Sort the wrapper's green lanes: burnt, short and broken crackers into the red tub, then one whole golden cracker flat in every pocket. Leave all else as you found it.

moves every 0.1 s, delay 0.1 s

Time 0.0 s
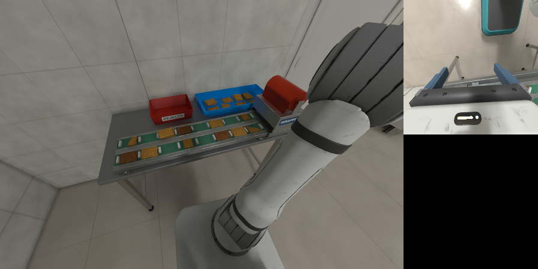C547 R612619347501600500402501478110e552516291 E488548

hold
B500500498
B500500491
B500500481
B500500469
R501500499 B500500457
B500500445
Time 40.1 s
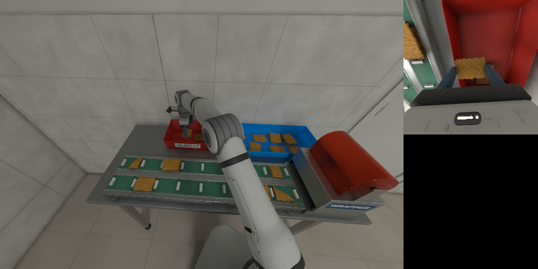C543 R477638407500600499506501600069e515568323 E529544

R497504523
R498506513
R499504506
hold
hold
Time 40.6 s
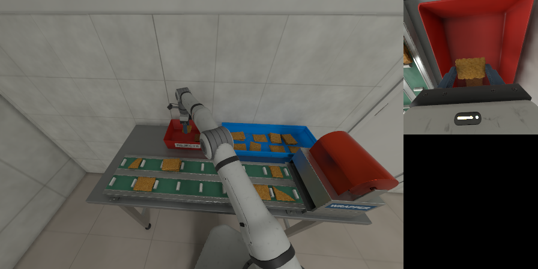C543 R477640413500600500506500600069e514582328 E529544

hold
R500506500
R500514500
R500524500
R500530501
R500532501
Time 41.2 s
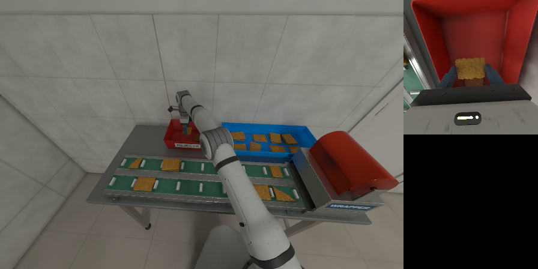C543 R477646414500600500506500600069e514582329 E529544

R500530501
R501526500
R500522500
R500517500
R500514499
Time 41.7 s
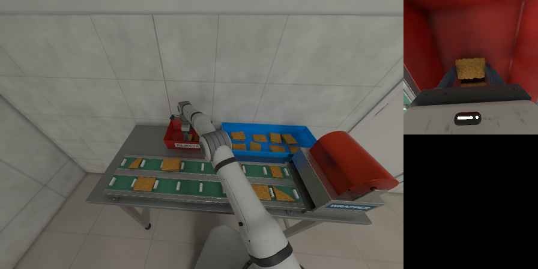C543 R477661414500600500506500600069e513587330 E529544

R500510500
R500507500500500500513
hold
hold
hold
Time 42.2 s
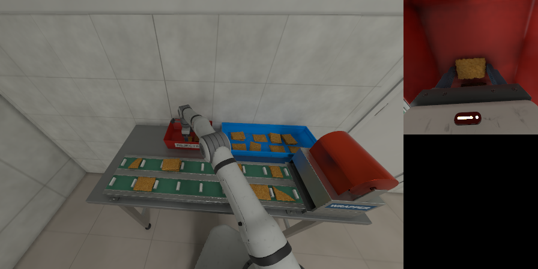C543 R477666414500600500506500600080e513589330 E529544

hold
R500500500
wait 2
R500491500
R500481499
R502467498
R507458496
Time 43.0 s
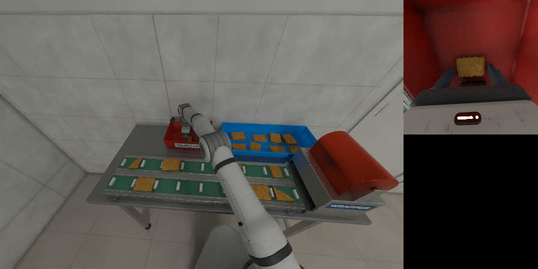C543 R477660414500600500506500600082e513585329 E529544

R517453492
R527456485
R537467479
R545481475
R549493473
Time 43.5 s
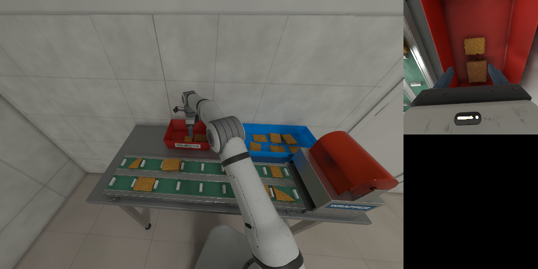C543 R488641408500600500506500600082e520565323 E529544

R550500472
R550503472
R550504472
R550504472
R550504472
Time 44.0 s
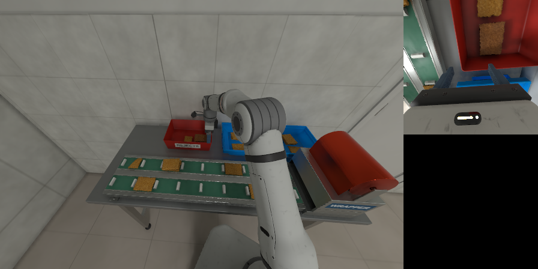C543 R514641394500600500506500600082e535544311 E529544

R550505473
R550505473
R550504472
R549504472500500500500
R549504473
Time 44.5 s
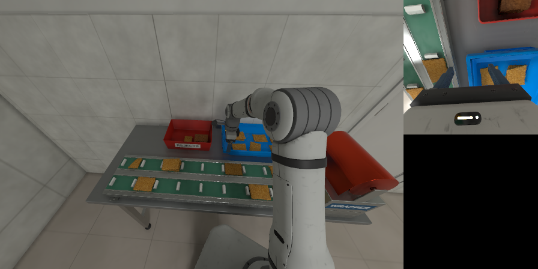C543 R544643378500600500506500600082e549533300 E529544

R550505473
R550505472
R550504472
R550504472
R549505473
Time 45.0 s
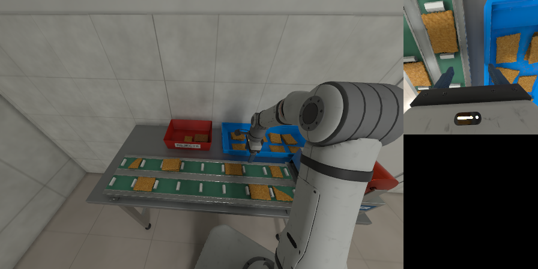C543 R571646364500600501506499600082e561528292 E529544

R548505474
R546504475
R539503478
R531503482
R522502488
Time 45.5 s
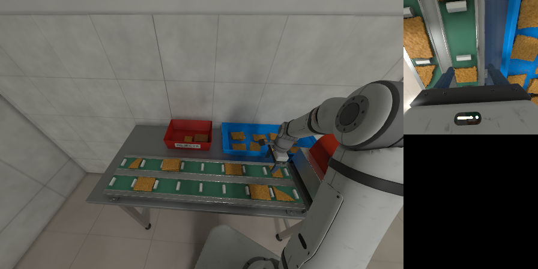C543 R594648351500600501506499600082e570527287 E529544

R514501492
R507501496
R502500499
hold
hold
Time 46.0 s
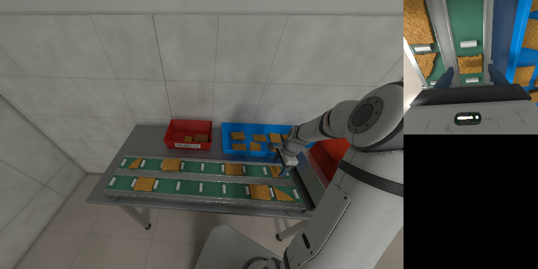C543 R600649348500600500506500600082e572527286 E529544

hold
R501505500
R502510499
R502515499
R502516499500500500497
R501513500
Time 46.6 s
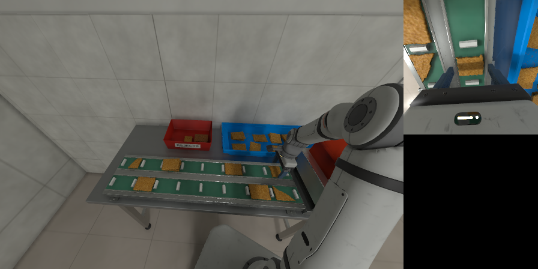C543 R600655348500600500506500600082e574529289 E529544

R500509500
R500504500500500500497
hold
R500500500500500500497
hold
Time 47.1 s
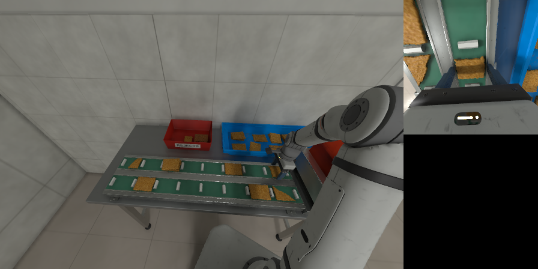C543 R600657348500600500506500600073e574530291 E529544

R500500500500500500497
hold
R500500500500500500497
hold
R500498500
R500491500
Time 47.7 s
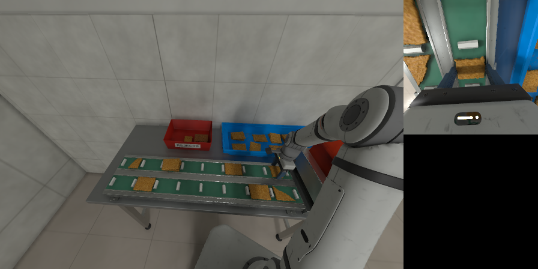C543 R600657348500600500506500600069e574530291 E529544

R497484502
R484479508
R469478516
R458482523
R453488526
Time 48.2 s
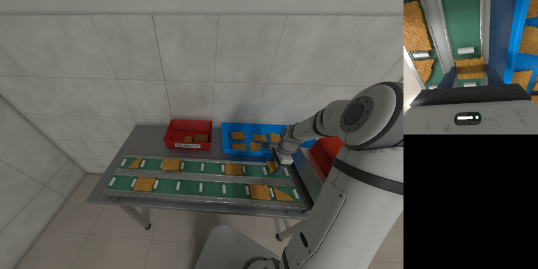C543 R594649351500600500506500600069e569527288 E529544

R450493528
R449495528
R449496528
R450495527
R450495527
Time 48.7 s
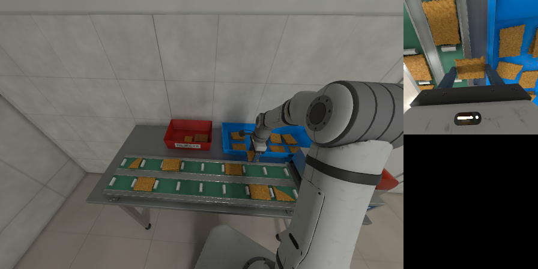C543 R565644367501600500506500600069e556529295 E529544

R450495528
R450496528
R449496528
R449496527
R450495527
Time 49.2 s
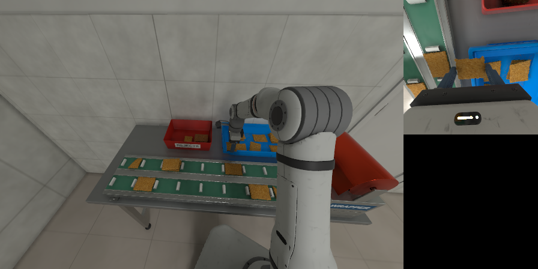C543 R540642380500600500506500600069e547534302 E529544

R450495528
R450495528
R450496528
R450496528
R449496528
